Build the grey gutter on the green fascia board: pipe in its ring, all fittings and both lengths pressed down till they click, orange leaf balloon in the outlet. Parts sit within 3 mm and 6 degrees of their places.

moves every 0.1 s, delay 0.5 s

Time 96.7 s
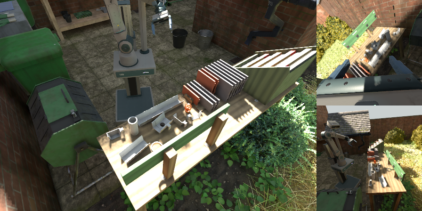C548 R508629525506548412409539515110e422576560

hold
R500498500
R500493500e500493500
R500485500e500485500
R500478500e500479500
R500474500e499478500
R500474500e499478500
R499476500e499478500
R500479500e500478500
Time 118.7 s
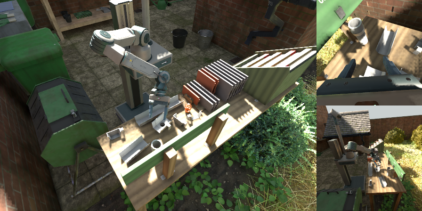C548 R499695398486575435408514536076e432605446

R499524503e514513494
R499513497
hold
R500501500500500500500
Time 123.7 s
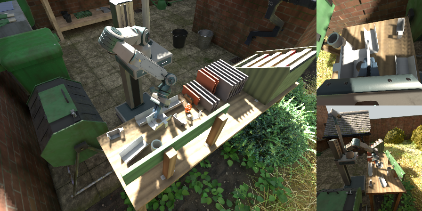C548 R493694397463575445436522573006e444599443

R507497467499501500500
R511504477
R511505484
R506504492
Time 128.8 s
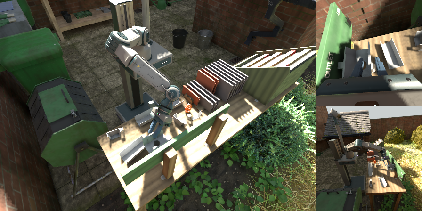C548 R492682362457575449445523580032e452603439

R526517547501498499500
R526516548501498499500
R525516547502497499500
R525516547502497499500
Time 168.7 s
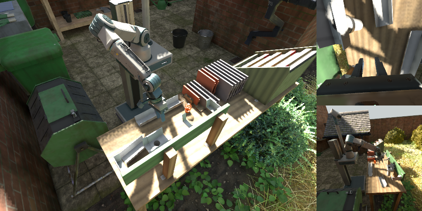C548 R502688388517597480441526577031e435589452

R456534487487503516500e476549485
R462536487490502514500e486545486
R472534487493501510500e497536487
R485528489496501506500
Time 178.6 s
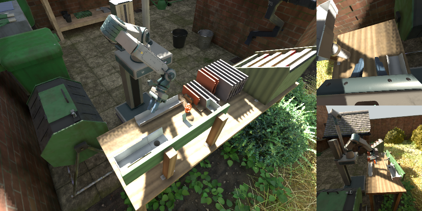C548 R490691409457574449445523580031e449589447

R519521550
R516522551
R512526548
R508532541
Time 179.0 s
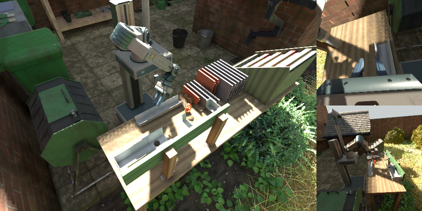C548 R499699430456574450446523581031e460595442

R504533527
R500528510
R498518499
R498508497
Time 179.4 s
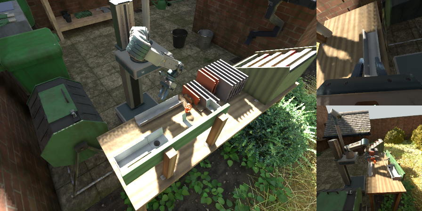C548 R506708450456574450446523581031e477607437

R500502499
hold
hold
R498509496
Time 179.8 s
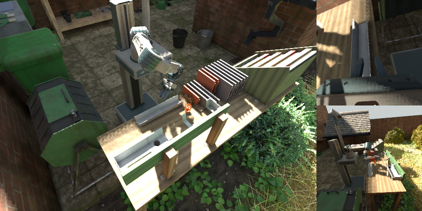C548 R508720459456574450445523581031e490621435

R497519491
R496525489500501500500
R496524489
R497520491
R498515493
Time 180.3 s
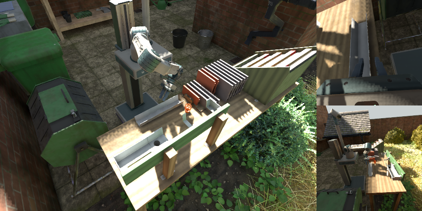C548 R507721459456574450446522581031e490623434

R498509496
hold
R500500500
hold
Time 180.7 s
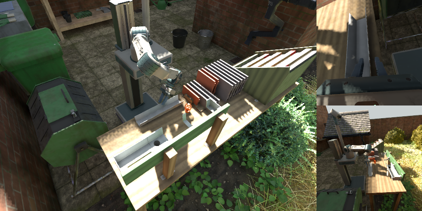C548 R506730455455574450446522581031e488629433

hold
hold
R500500500501500500469
hold
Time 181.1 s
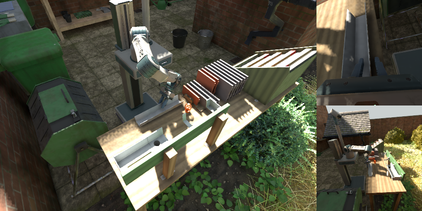C548 R505734453456574450446522581031e488632433

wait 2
R500495501
R500487501
R500475500e497477502
R500464499499500500500
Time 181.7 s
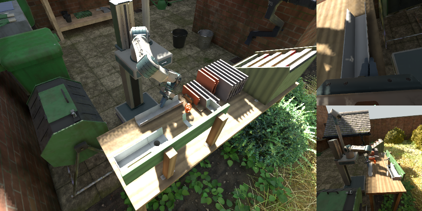C548 R505734453456575451446522581002e487631433

R502456496
R505450491
R510448484
R514450478
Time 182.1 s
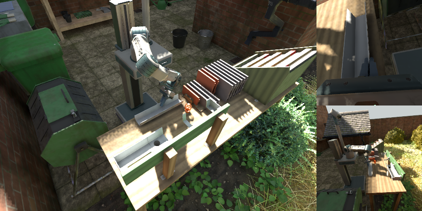C548 R505731453456575451446522581002e487629433

R518454472
R520457468499499500500
R522460465
R524462464
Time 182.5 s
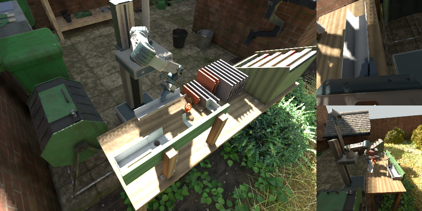C548 R507713451456575451446522581002e483614435

R525464462
R525465461
R525466461
R526467461499499500500
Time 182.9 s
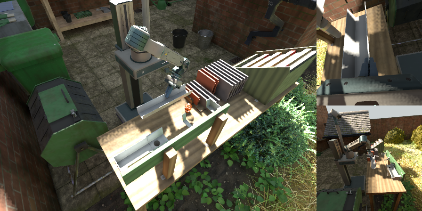C548 R514694439456575451446522581002e476597440

R526467461
R526467460
R526478461
R525499462
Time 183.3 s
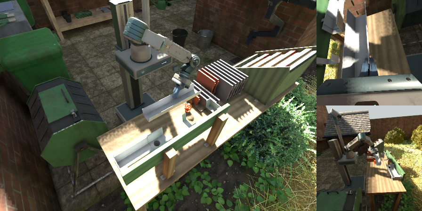C548 R524679423456575451446522581002e475589444

R521518469
R513528481
R507527491
R503523495
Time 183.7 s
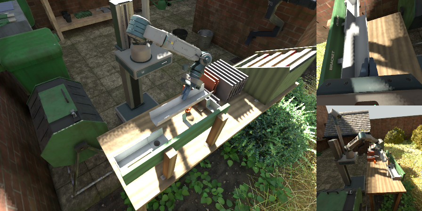C548 R534666407457575450445522581002e478588446

R502515497
R501508499
hold
hold
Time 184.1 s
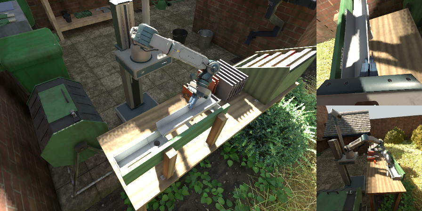C548 R541673396456575450445522581002e486595442

hold
R503501503499500499500
R506503505
R506506505499499500500
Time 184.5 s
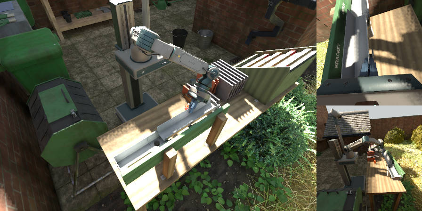C548 R542679395457575450445522581002e488600441

R503509503
R501511502
R500512501
R500512500
R500513500
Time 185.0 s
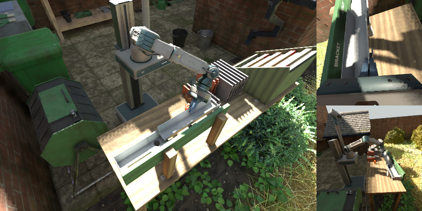C548 R543679396457575449445523580002e489600441

R500513500
R500512500
R500516501
R500520500
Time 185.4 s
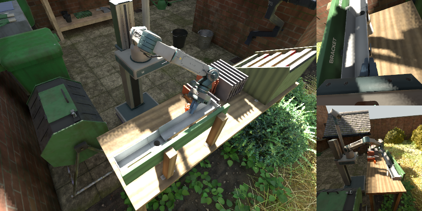C548 R544684396457575449445523580002e490603440

R500520501
hold
R500514501
R501507501
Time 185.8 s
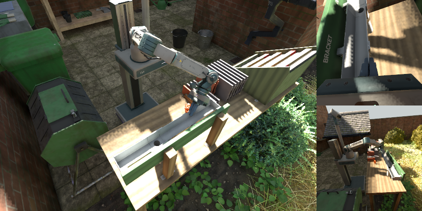C548 R544687396457574449445523580002e491605439

R501502501
R501497501
R501496501
R500496501
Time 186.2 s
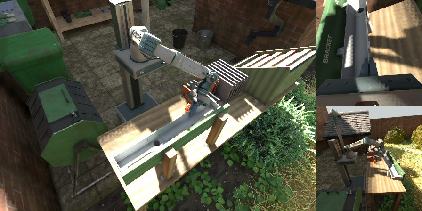C548 R544687396457574449445524580002e491605439

hold
R501496501
R501497501500500499540
R501497501500500499540
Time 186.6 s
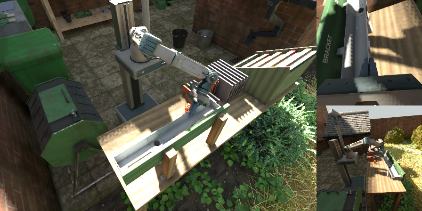C548 R544687396457575449445523580002e491605439

R501497501500500499540
R500500501500500500530
R499501500
hold
hold
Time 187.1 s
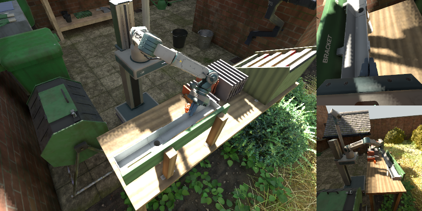C548 R544687396457575449445523580005e491605439

R501500500
R501499501
R502492503
R502484506500499500500
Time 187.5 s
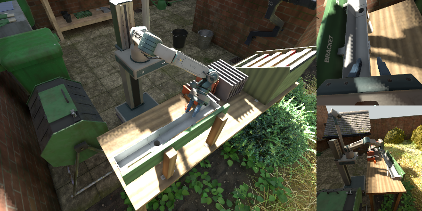C548 R544686396457575449445523580042e491604440

R504474511500498500500
R505469517500496500500
R505478527501486501500
R502493535503475502500
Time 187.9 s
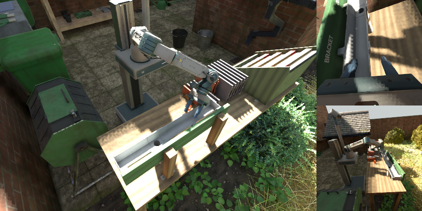C548 R544686396457575449445523580066e491604440

R500507536503469502500
R500515531503468502500
R501519527503468503500
R501518525503468503500
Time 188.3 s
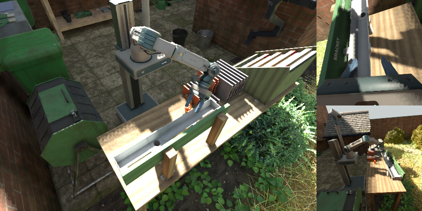C548 R546677401459575448443523578066e490598442

R501516524503468503500e477500498
R501516524503468503500e477502498
R501517524502467504500e478502498
R501517523501467504500
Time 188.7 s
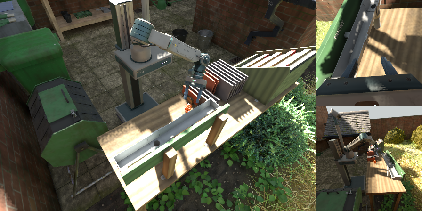C548 R547678414480576438416519551066e481591444

R501517523501468504500
R501518523501468504500
R501520524500468504500
R501522524499467504500
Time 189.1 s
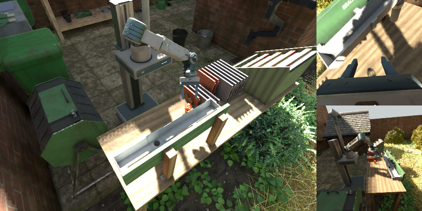C548 R547685424505578438401514509066e473590444

R501526524499467504500
R501530523499468503500
R503535519499470503500
R504538514498473503500e497532487
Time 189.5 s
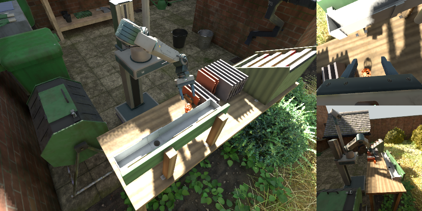C548 R548692434528580447407508463066e465591443

R506534507499481502500e496536487
R505525501500491500500
R502513499500497500500
hold
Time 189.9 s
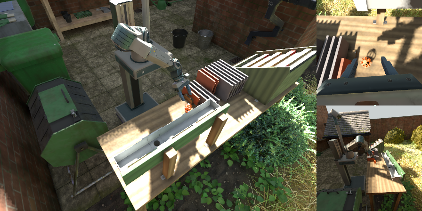C548 R549702444545581463433503425066e460597441

hold
hold
hold
R504509498500501500500
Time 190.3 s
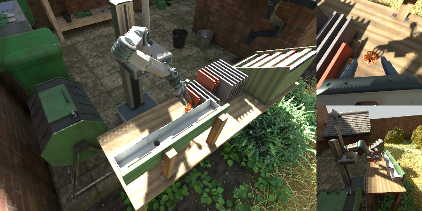C548 R551716447552582475457500410066e459610436

R508519496500502500500
R510526494500502500500
R509525495
R508521496
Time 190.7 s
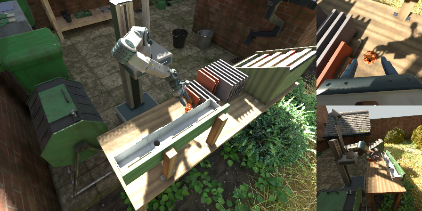C548 R551717447552582476457500410066e459611436

R506515497
R503509498
R501503500
hold
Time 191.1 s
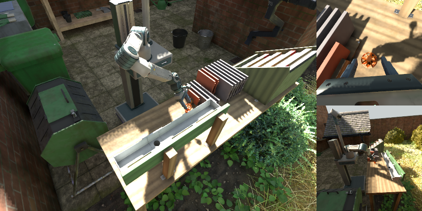C548 R554725445551582474455500410066e462618434

hold
R500500500500500500497
R500500500500500500496
hold
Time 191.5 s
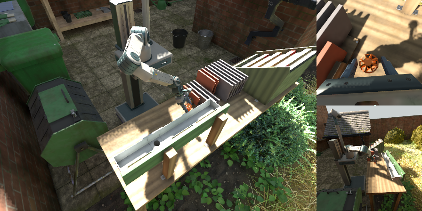C548 R556730444551582474455500410066e464625432

R500500500500500500497
hold
R499499500500500500497
hold
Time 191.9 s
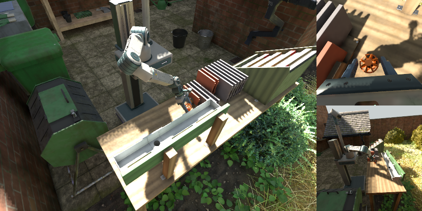C548 R556730445551582474455500410062e464625432

R500500500500500500497
hold
R500500500500500500497
hold
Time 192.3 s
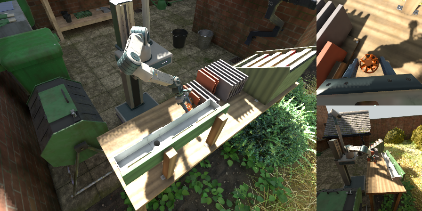C548 R556730445551582474455500410056e464625432

R500500500500500500497
hold
hold
R500498500500500500497
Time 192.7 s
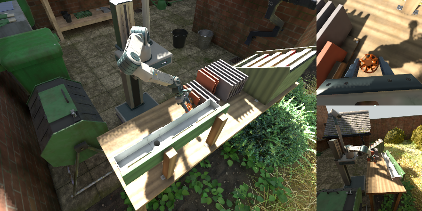C548 R556730445551582474455500410050e464625432

R498492503
R496483506
R493471510
R491462512500501500497
R489454514500502500496
